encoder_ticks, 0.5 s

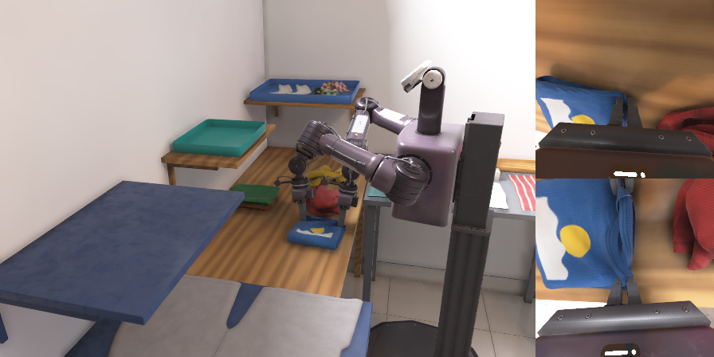R joints 102 25 -106 129 -64 -6 2, 330 -5 799, 9 21 -97, 18 -96 -19, 8. L joints 110 -4 -124 75 -73 35 -5, 475 12 801, -17 16 -97, 18 -96 -19, 6. Torso joints 598. Base. Camera -138 1448 1624, 43 -81 -39, -89 -46 -3
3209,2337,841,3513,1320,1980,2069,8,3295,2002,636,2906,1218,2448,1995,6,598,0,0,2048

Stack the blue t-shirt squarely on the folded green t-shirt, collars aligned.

3256,2310,892,3514,1264,2055,2117,5,3334,2050,669,2952,1210,2455,1993,0,598,0,0,2048
